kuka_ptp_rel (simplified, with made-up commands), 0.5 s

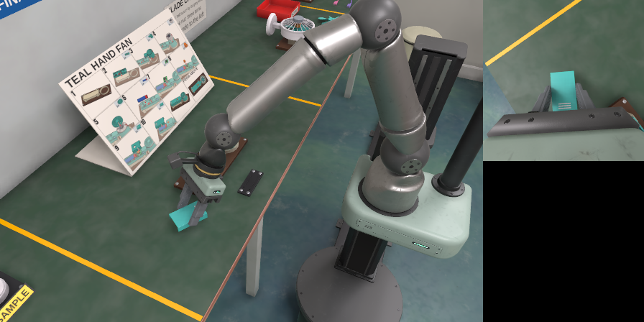R joints 64 20 14 110 11 25 -30, 413 -419 58, 40 -24 -89, -51 -86 0, 46. Torso joints 466. Base. Camera 880 -61 775, -65 -31 -69, -43 90 0

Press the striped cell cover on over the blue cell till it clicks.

PTP_REL {A1 -16.34, A2 -2.83, A3 -17.12, A4 2.05, A5 -11.00, A6 -1.48, A7 31.45}
GRIP(42.4)
